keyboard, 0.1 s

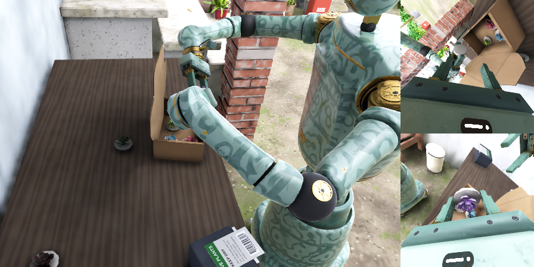R 42 545 849, 20 53 -83, -59 -61 -53, 59. L 22 485 693, 6 55 83, -85 46 -24, 65. Base. Camera 721, 5 64 77, 100 -8 0

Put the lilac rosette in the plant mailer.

R> f4 w2 i3 q1 j2 x2 L> a5 r4 s6 k3 e2 j1 x3
